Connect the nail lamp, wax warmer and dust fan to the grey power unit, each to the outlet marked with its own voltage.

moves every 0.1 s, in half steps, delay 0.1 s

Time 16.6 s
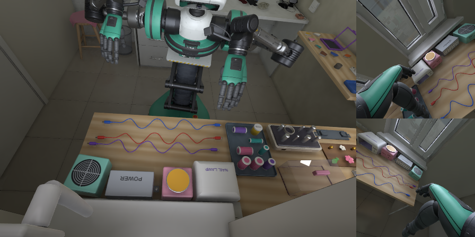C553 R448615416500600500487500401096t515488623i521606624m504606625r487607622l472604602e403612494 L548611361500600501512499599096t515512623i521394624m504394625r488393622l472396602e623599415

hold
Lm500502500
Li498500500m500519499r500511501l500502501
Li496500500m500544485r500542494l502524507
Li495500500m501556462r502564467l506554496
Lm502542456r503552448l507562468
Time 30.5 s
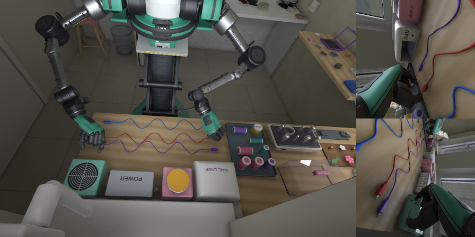C553 R429667330486574434598501480031t515513625i515575625m506543574r490540566l479539560e376610437 L563675359567574505494499600012t515473624i515434625m506457574r490460566l478461560e596618429

R501494520500538498500t500509500i500495500
R499496518500540500500t500501499i500496499
R499496516498540500500t501511497i502484496m500500498r500500498l500500498
R497496516498540500500t500503500i500499500m500501500r499500500l501500500
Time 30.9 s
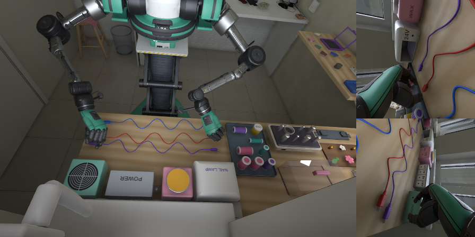C553 R429666335469574441589501454017t515523624i515567625m506543574r490540566l479539560e375613441 L563675359567574505494499600012t515473624i515434625m506457574r490460566l478461560e596618429

R495496518500540500500t501508499i501495499m500500499r500500499l500500499e510522502
R495496518500540500500t501517495i502487495m500500497r500501498l500500498
R495500516500540502500t500498501i499503501m500500501r500500501l500500501
R494504514500540502500t499495502i498509502
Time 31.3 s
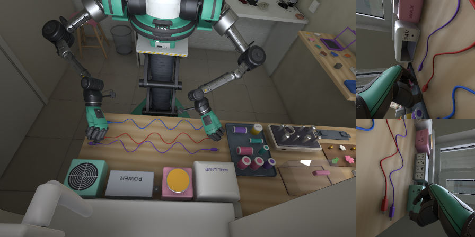C553 R427665339453574451572500431003t516533622i517558623m506544573r490540565l478539558e377618442 L563675359567574505494499600012t515473624i515434625m506457574r490460566l478461560e596618429

R494508512500538500500t499490503m500500502l500500502
R494512510500538500500
R496518506500538502500
R498520502500538502500
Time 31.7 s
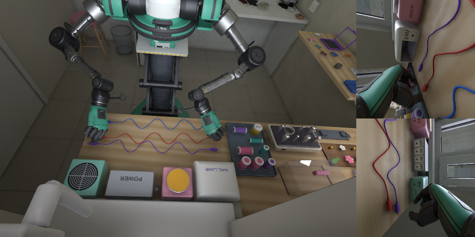C553 R426667342442574467549500413012t515528624i515566625m506544574r490540566l478539560e383624440 L563675359567574505494499600012t515473624i515434625m506457574r490460566l478461560e596618429

R500522498500538500500l501500500
R500520496500540500500
R502516494500540502500
R502514494500536502500
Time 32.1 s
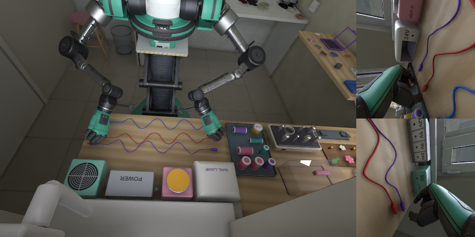C553 R425672343435574484523499403012t515528624i515566625m506544574r490540566l479539560e392631435 L563675359567574505494499600012t515473624i515434625m506457574r490460566l478461560e596618429

R502510496500528500500
R500506496500520500500e523502481
R500502498500512500500
hold
